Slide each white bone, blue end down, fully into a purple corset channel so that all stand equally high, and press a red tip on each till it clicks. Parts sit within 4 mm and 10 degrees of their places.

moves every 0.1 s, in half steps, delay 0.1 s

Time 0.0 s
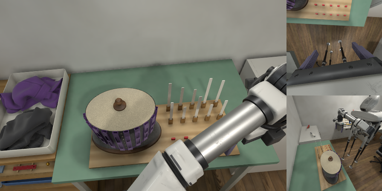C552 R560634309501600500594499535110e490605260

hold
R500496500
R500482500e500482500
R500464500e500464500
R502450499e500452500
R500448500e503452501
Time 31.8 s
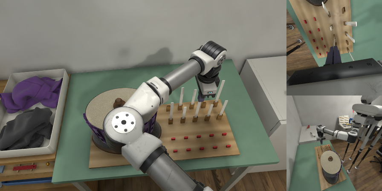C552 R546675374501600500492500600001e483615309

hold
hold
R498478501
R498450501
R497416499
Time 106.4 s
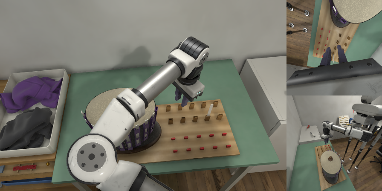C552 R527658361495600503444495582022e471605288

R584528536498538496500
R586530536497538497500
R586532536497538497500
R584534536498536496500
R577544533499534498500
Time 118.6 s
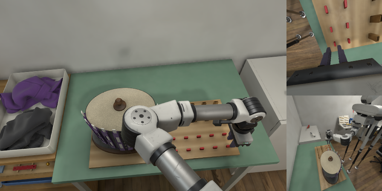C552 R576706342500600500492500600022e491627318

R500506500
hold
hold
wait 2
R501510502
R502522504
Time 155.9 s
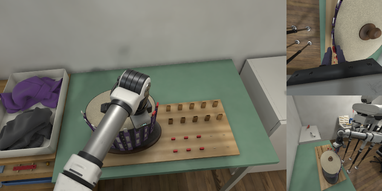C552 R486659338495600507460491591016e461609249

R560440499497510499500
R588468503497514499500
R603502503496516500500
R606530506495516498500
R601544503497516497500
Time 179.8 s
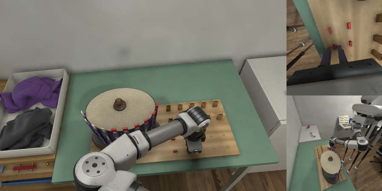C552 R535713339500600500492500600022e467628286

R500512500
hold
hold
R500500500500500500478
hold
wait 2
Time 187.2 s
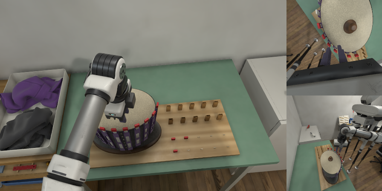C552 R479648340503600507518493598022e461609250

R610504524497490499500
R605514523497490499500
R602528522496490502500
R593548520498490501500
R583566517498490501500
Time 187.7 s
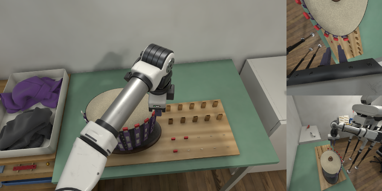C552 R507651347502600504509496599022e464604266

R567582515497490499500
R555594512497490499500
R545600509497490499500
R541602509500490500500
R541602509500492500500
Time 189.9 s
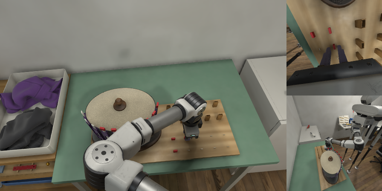C552 R534712353500600500492500600022e471628294

R500522500
R500512500
hold
hold
R500500500500500500478
hold
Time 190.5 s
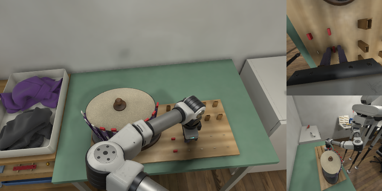C552 R534716353500600500492500600022e471630295

hold
hold
hold
hold
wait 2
R500478500
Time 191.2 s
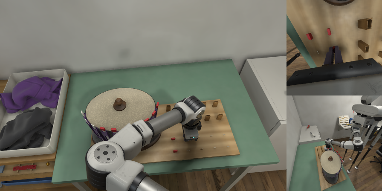C552 R534716353500600500492500600006e471630295

R497452499500502500500
R490422498500504500500
R481404497502506499500
R472396496502510499500
R465396495501514497500
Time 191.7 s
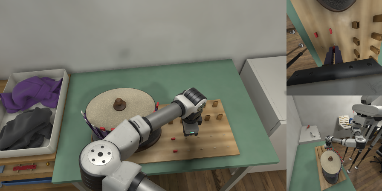C552 R532701353500600501495499600006e469622291

R463398494499514498500e486458456
R461398495500514500500
R461398495502514499500
R460398493502514499500
R456400494502516499500
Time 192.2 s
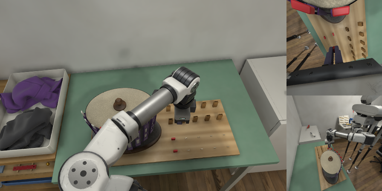C552 R523674351501600502507497600006e466610279

R449404493502516499500
R438414491502516499500
R422428489500516500500
R408448486500516500500
R398466484502516499500
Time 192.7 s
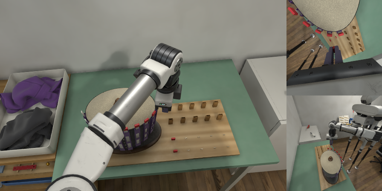C552 R508651348503600504521495598006e464603267

R394484484502516499500
R391494483502516499500
R391500483502514499500
R391500483502514499500
R392502484502514499500
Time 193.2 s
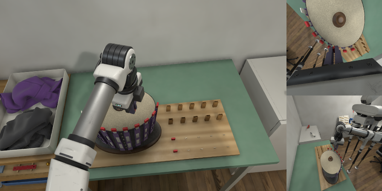C552 R481646344505600506535493593006e461608254

R392502484501514502500
R395500483501514502500
R402500484502514499500e501496487
R428508489502510499500e504482488
R456514494501506502500e503486492
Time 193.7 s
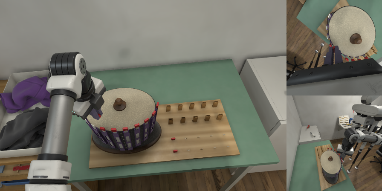C552 R454646339507600506547491588006e460611249

R482516499
R496512500
hold
hold
hold
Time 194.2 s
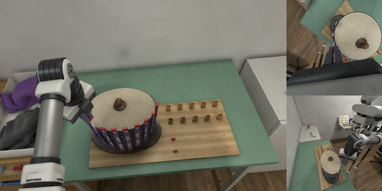C552 R448649338507600506549491587006e461610248

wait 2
R500516500
R500532500501500497500
R501542502
R503538501
R503530503
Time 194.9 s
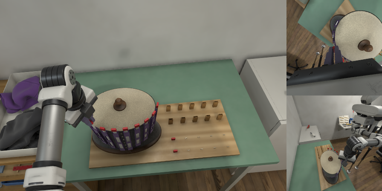C552 R448656338508599507549490587006e460613247

R503522501
R503522501
R501524502
R501522502
R503522501
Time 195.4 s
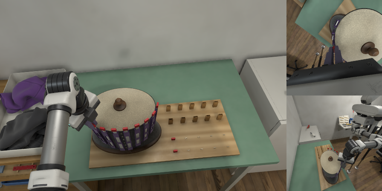C552 R448661339508599507549490587006e460616247

R501524502
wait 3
R501512502
R501504502500500500510
R501502502500500500500
R500500500
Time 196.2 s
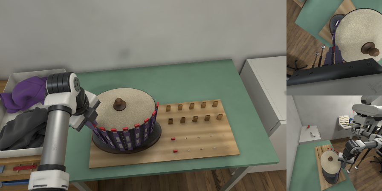C552 R448661339507599507549490587006e460616247

hold
hold
hold
hold
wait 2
R504476498500500500506
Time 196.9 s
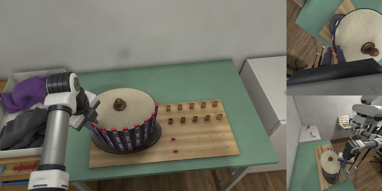C552 R448661339507599507549490587016e460616247

R514454496500498500500
R550458496498492501500
R589478495498488501500
R610494498496484502500
R614498498498484501500
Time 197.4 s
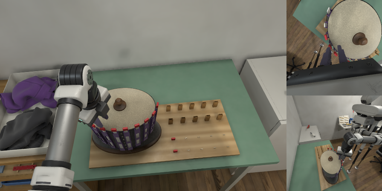C552 R461653338506600507543491590022e460612246

R617500499498484501500
R616500497498484501500
R616502497497484499500
R617508499497484499500e508474534
R612518499497482499500e510472539
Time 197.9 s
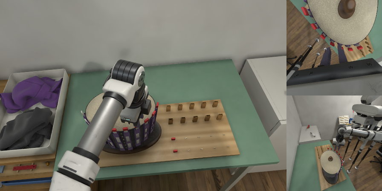C552 R491654338504600505530494595022e462606249

R610532498498482501500
R599552498496480502500
R584572500496478500500
R565590499497478499500
R545602499498480501500
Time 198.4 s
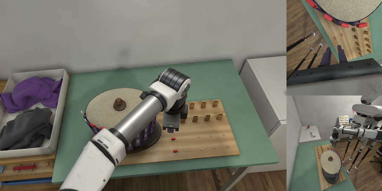C552 R516666338502600503512497599022e464602261

R527608497498482501500
R514612498498484501500
R504612500498484501500
R503606501498486501500
R500584500500490500500
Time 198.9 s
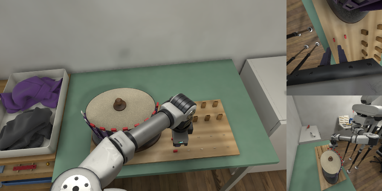C552 R521695338500600500496500600022e463612272

R500558500500494500500
R500532500
R500518500
hold
hold
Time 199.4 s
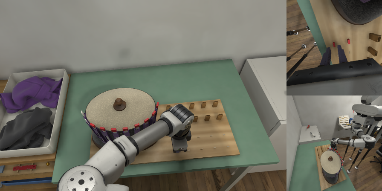C552 R521707338500600500492500600022e463619276

hold
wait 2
R500510500
R500522500
R500532500
R500534500
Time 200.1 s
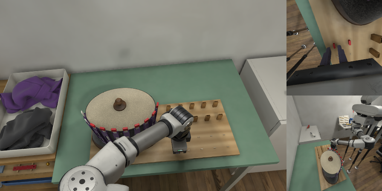C552 R521710338500600500493500600022e463621276

R500530500
R500522500
R500512500
hold
hold
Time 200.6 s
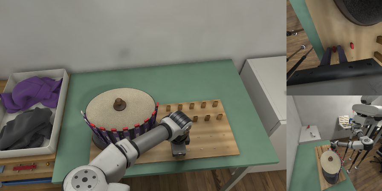C552 R521716338500600500492500600022e463624277

R500500500500500500478
R500502500
hold
hold
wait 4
R500476500
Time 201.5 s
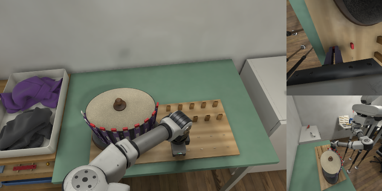C552 R521716338500600500492500600006e463624277

R500448500500502500500
R500418500502510499500
R500400500502516499500e497452473
R500390500502520499500e502446473
R498388501500520500500e501446471
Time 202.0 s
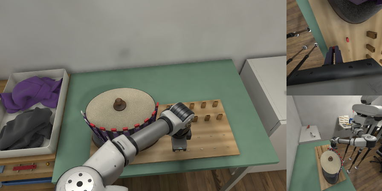C552 R521701338500600501499499600006e463616274

R498388501499520498500
R496388500501520497500
R487388501501522497500
R477390503502524499500
R459398506502526499500
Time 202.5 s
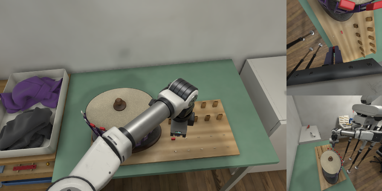C552 R520671338502600503517497598006e464603266

R441408505502528499500
R421424507501528497500
R406442509501526497500
R396464511501524497500
R390478511502524499500
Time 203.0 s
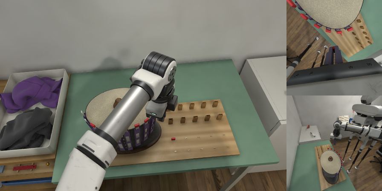C552 R504649339505600504540494591006e463601256

R387490510503522501500
R385498509503520501500
R385502509502520499500
R385500511502520499500
R387500510503520501500
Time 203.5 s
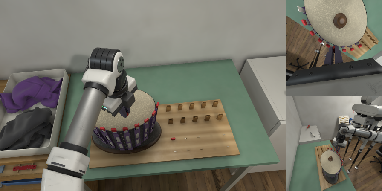C552 R475646341508600505557492582006e461608251

R387500510501520502500
R389500509501520502500
R396502511502518499500
R423510508502514499500
R453516507501508502500
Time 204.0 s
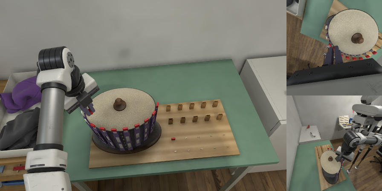C552 R447646343510599505571490570006e461611256

R480516504
R494510502
R500506500
R500502500
hold
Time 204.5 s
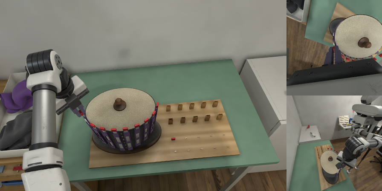C552 R440649344509599505573490567006e461613257

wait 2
R500516500502502499500
R501532502
R503542501501500497500
R503538501
R503530501
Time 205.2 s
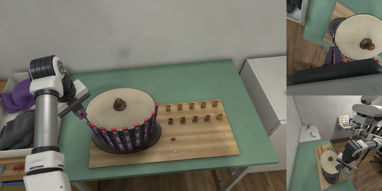C552 R441655344510599505574489567006e460616257

R503524501
R503522501
R503530501
R503536501
R503542503
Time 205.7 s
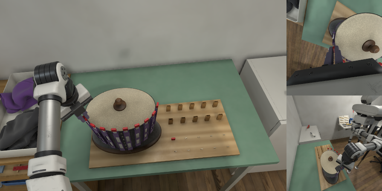C552 R441658344509599507573489567006e459618256

R503544503
hold
hold
hold
R501512502
